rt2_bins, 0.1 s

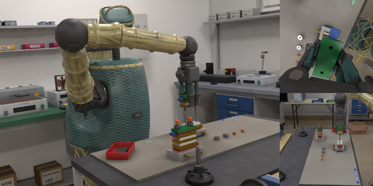R 543 22 159, 0 1 -100, -100 8 0, 40. Camera 1483 -972 410, -78 61 -15, 62 78 -6

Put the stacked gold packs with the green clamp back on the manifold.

0 128 128 125 128 128 128 187
